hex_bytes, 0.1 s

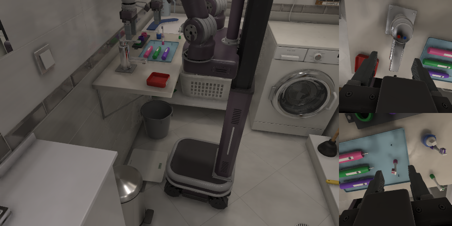R -74 474 1584, 0 100 -1, 22 1 98, 50. L -194 431 1206, -1 100 -1, 18 1 98, 70. Base. Camera 1491, 0 62 79, 100 -1 0

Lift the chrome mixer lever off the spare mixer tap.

83492C8707F28047E978E800800800800800800416800800800
